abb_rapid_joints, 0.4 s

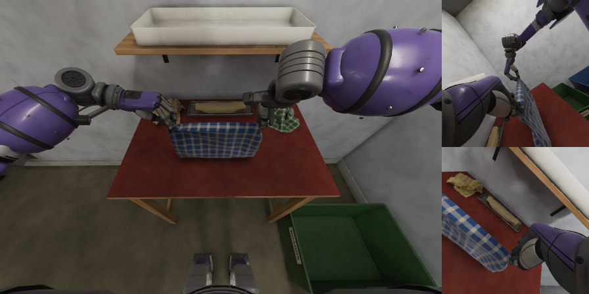R joints 103 48 -94 127 57 -85 77, 419 -128 239, -8 -10 -99, 99 5 -9, 0, tips 14 42 124, 21 50 125, 3 47 125, -13 47 121. L joints 54 59 -43 97 128 -65 -70, 419 156 239, 3 -48 -88, -5 88 -48, 0, tips 14 -49 123, 26 -47 124, 4 -51 127, -13 -47 122. Torso joints 522. Base. Head 0 54. Camera 97 0 568, 58 0 -81, 0 -100 0
T_ROB_R: MoveAbsJ [102.9,47.8,-94.0,127.2,56.6,-85.0,76.7], vmax, fine, tool0;
T_ROB_R: g_MoveTo 0.0;
T_ROB_R: Set_thumb [14.0,42.1,124.2];
T_ROB_R: Set_index [20.9,49.8,125.5];
T_ROB_R: Set_middle [3.3,47.3,125.4];
T_ROB_R: Set_ring [-13.0,46.7,121.2];
T_ROB_L: MoveAbsJ [54.1,59.0,-43.0,97.4,127.7,-65.2,-70.0], vmax, fine, tool0;
T_ROB_L: g_MoveTo 0.0;
T_ROB_L: Set_thumb [13.7,-49.4,123.3];
T_ROB_L: Set_index [25.7,-46.5,124.5];
T_ROB_L: Set_middle [3.7,-51.0,127.1];
T_ROB_L: Set_ring [-12.7,-47.2,122.0];
Set_torso [521.8];
Set_base [0.0,0.0,0.0];
Set_head [-0.1,54.3];

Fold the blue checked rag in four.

T_ROB_R: MoveAbsJ [99.8,48.5,-97.4,131.3,53.2,-84.9,81.1], vmax, fine, tool0;
T_ROB_R: Set_thumb [17.1,63.2,115.2];
T_ROB_R: Set_index [19.2,34.7,119.5];
T_ROB_R: Set_middle [4.7,39.7,121.9];
T_ROB_L: MoveAbsJ [45.0,63.5,-42.0,103.8,128.2,-58.0,-73.5], vmax, fine, tool0;
T_ROB_L: Set_thumb [17.3,-68.0,114.9];
T_ROB_L: Set_index [19.7,-35.9,119.9];
T_ROB_L: Set_middle [4.8,-40.3,121.4];
T_ROB_L: Set_ring [-12.7,-47.8,122.0];
Set_base [0.0,0.1,0.0];
